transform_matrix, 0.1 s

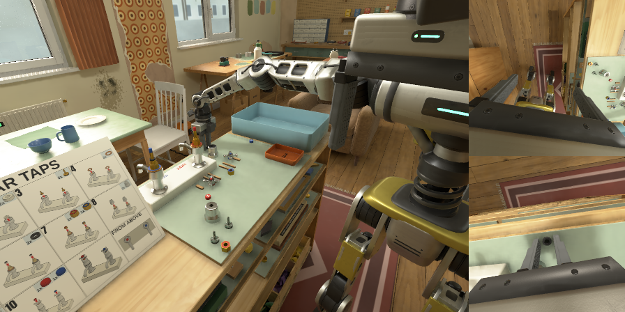R 165 -762 25, 0 0 -100, -93 -36 0, 27. L 404 -1 390, 0 0 -100, 0 -100 0, 110. Base. Camera 649 60 513, -53 -68 -50, -78 63 -4
right matrix: 0.357 -0.934 0.001 0.165 -0.934 -0.357 0.000 -0.762 0.000 -0.001 -1.000 0.025; gripper: 0.027
left matrix: 1.000 0.001 0.001 0.404 0.001 -1.000 -0.001 -0.001 0.001 0.001 -1.000 0.390; gripper: 0.110
base: 0.000 0.000 0.000

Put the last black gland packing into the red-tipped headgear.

right gripper: 0.012
